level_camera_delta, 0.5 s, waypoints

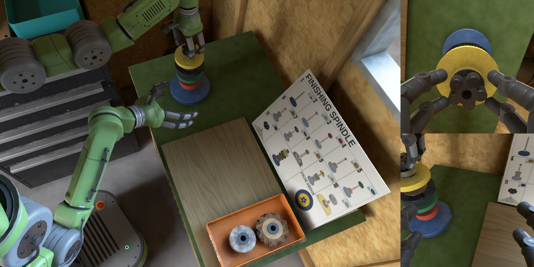R -54 834 510, 66 50 56, 65 0 -76, 116, tips 18 -66 147, 18 66 147, -18 66 147, -18 -66 147. L -24 829 725, 0 100 0, -53 0 85, 46, tips 19 31 147, 18 -31 147, -18 -30 146, -18 30 146. Base. Camera 1073, 2 90 44, 100 -2 0

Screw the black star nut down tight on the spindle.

R501500500500500500500t500500500i500500500m500500500r500500500 L501499499500364500499t500501500i500500500m500500500r500500500 B499500500
